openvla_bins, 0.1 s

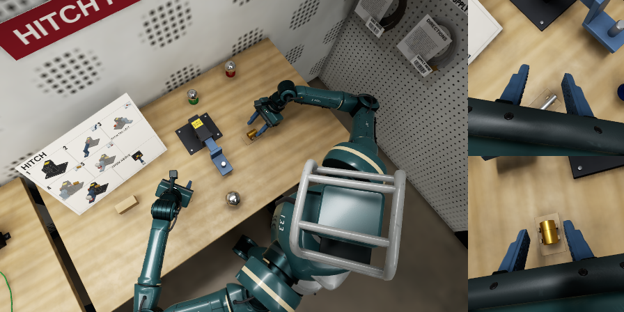R 83 -113 1195, -50 56 66, -55 -80 25, 49. L -188 91 1075, 8 -33 94, 93 37 5, 48. Base. Camera 1179, 1 -31 -95

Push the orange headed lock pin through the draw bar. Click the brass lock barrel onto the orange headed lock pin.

128 128 128 128 128 128 114 121 138 127 128 130 142 111 128 128 128
